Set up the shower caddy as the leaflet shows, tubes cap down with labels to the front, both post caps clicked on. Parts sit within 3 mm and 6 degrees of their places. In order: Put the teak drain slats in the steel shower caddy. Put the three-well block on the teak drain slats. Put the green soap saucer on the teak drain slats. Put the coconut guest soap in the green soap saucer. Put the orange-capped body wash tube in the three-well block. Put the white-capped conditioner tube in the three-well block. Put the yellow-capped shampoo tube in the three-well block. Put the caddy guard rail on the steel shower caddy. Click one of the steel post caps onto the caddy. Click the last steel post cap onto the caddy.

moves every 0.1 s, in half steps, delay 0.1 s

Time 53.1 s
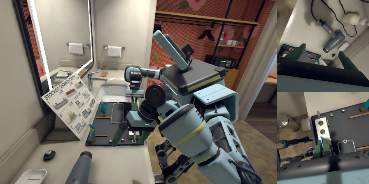C524 R504609422505590456401500490006e494573521 L500591339460591494422462451110e572581299

R500510500e500496500
R500510500
R500510500
R500512500
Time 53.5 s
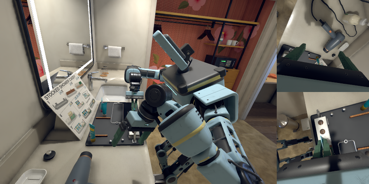C524 R504611422504590456401500490006e494573521 L500591339460591494422462451110e572581299

R500512502
hold
R500502500
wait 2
R500502500502500500522
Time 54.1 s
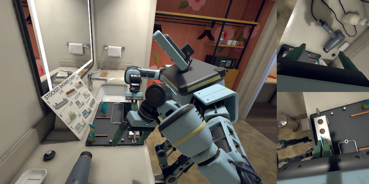C524 R504613422504590456401500490006e494575522 L500591339460591494422462451110e572581299

hold
hold
hold
hold
